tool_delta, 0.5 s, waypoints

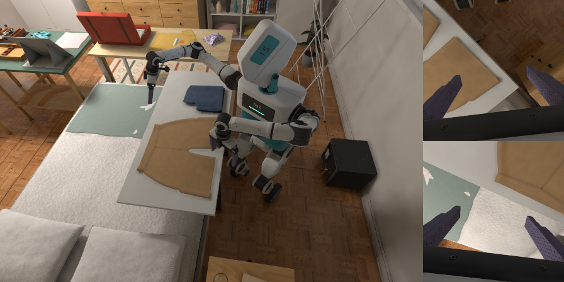R -426 961 1104, -31 95 -1, 15 3 -99, 128. L 19 979 642, 0 100 0, 72 0 -69, 128. Base. Camera 2039, -3 80 60, 100 4 0

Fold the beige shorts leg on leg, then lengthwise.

R500503500501500500500 L500503500500500500500 B504500451
